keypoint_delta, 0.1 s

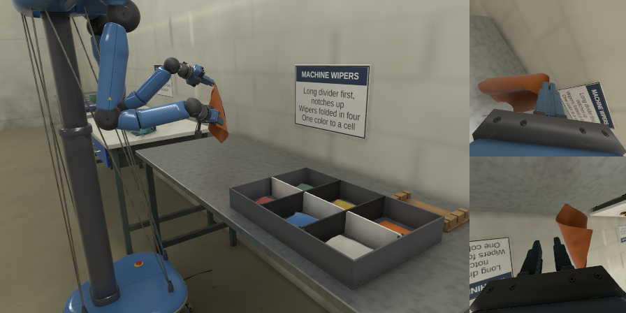R -90 292 1532, 38 43 82, -91 2 41, 26. L -123 131 1739, 75 42 51, 62 -70 -35, 2. Base. Camera 512, -1 29 96, 100 5 0

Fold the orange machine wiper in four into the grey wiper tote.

R481501507512495493514496497 L506499490487504518492497513 B500500500
